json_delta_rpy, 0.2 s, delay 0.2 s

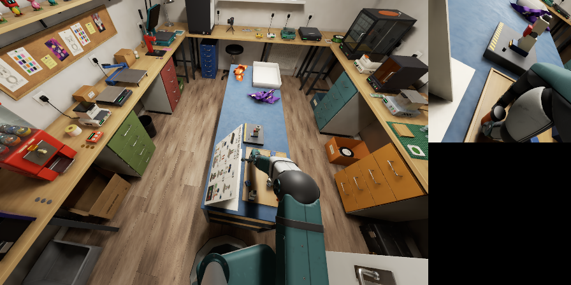R 287 634 837, -14 10 -99, 57 83 0, 7, tips 16 29 125, 16 60 125, 6 43 74. Base. Head 77 55. Camera -44 244 1684, 13 56 -82, 98 -22 0

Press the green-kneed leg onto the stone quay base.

{"arm": {"grip": 0.00, "thumb": {"thumb_x": -0.5, "thumb_y": 8.9, "thumb_z": -2.5}, "index": {"index_x": 1.2, "index_y": -6.2, "index_z": -1.7}, "middle": {"middle_x": 0.0, "middle_y": 0.2, "middle_z": -2.7}}}
